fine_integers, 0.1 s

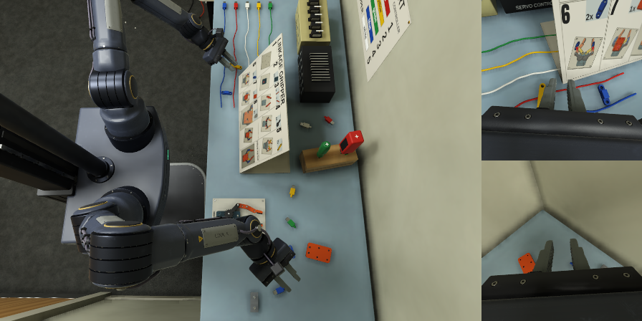R 557 -351 1037, 56 -57 -60, -72 -69 -1, 27. L 410 452 861, 67 -30 -68, -40 -91 1, 17. Base. Camera 431 -277 1917, 0 30 -96, 100 -3 -1
55695,-35079,103676,23337,-9987,11698,2668,40960,45216,86085,26718,-5601,11713,1728,0,0,0

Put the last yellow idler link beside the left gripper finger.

55679,-35060,103694,23347,-9999,11693,2668,40892,48555,85343,26869,-5250,11765,1728,1,-1,1
